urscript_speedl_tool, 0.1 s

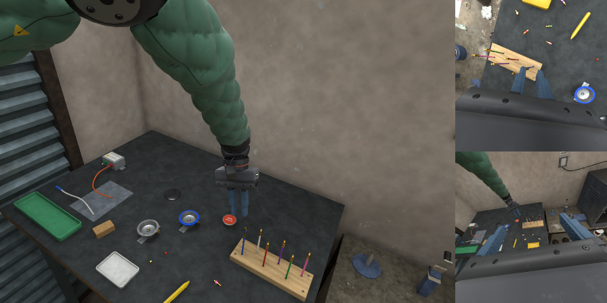R -15 167 32, 44 34 83, 89 -5 -45, 110. L 63 529 517, 12 91 -39, -90 27 35, 22. Camera 727, 3 54 84, 100 -6 0

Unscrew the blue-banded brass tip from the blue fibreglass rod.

speedl(in_tool([0.000, 0.000, 0.000, 0.00, 0.00, 0.00]), a=5) # right
rq_move(0) # right
speedl(in_tool([-0.023, -0.031, 0.040, -0.44, 0.36, -0.30]), a=5) # left
rq_move(205) # left
